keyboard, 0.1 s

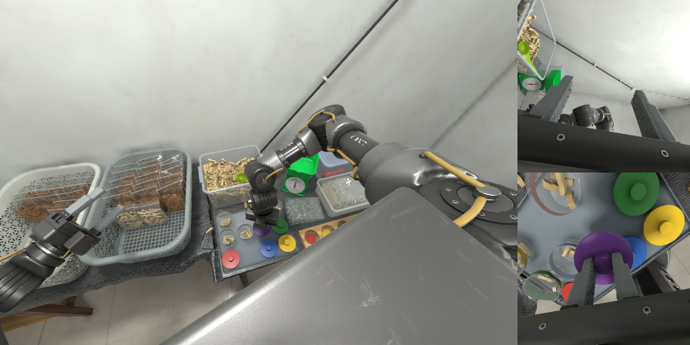R 13 720 302, 0 100 0, 97 0 -25, 22. L -375 428 241, 49 0 87, 0 -100 0, 75. Base. Head -30 52. Camera 839, 0 79 62, 100 0 0

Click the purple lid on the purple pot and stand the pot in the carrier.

R> d11 f1 w20 x22
